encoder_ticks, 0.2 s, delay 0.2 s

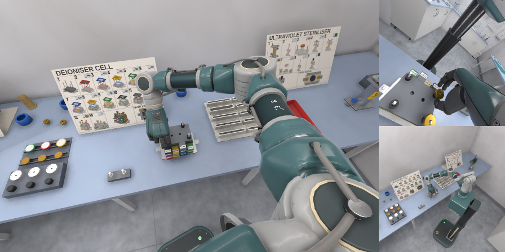R joints 75 33 -96 78 112 -92 -122, 467 -106 135, 1 1 -100, -97 25 -1, 30, tips 15 24 125, 24 69 125, 6 69 126, -10 40 66, -22 39 59. Torso joints 803. Base. Head -27 55. Camera 119 -36 714, 51 -26 -82, -45 -89 0
2900,2418,958,2940,3322,1000,660,30,15,24,125,24,69,125,6,69,126,-10,40,66,-22,39,59,803,0,0,2048,1743,2674

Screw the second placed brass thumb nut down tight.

2922,2372,921,2930,3277,934,530,30,15,24,124,24,69,125,6,69,126,-10,40,66,-21,40,59,803,0,0,2048,1743,2674
